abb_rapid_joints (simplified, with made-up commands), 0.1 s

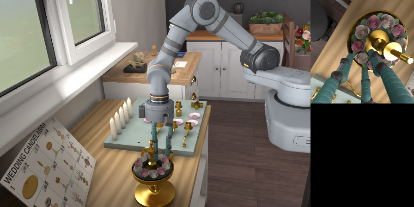R joints 36 -65 42 108 7 30 22, 512 128 143, 2 13 -99, 21 97 13, 41. Torso joints 795. Camera 263 933 746, 27 -86 -43, -96 -27 -7
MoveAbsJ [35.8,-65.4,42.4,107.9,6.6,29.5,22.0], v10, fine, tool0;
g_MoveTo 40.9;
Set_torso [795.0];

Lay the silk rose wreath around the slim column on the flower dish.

g_MoveTo 56.1;
